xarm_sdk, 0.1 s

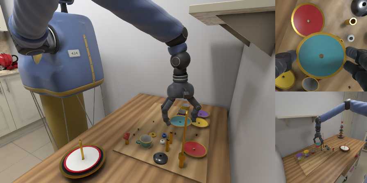R 805 -26 124, 8 1 -100, -86 -50 -8, 91, tips 0 -58 177, 15 55 178, -15 56 178. Base. Camera 954 -623 475, -50 79 -35, 85 53 -1
arm.set_servo_cartesian([804.5, -25.5, 123.9, -175.5, -1.7, -60.3])
arm.set_gripper_position(506)
arm.move_thumb(0.0, -57.7, 176.6)
arm.move_index(15.2, 55.3, 178.2)
arm.move_middle(-15.2, 55.6, 177.8)
base.move(0.0, 0.0, 0.0)

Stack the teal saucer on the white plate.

arm.set_servo_cartesian([775.1, -62.6, 144.4, -177.3, -1.0, -60.3])
arm.set_gripper_position(424)
arm.move_thumb(0.0, -47.6, 176.6)
arm.move_index(15.2, 47.6, 178.3)
arm.move_middle(-15.2, 47.7, 177.4)
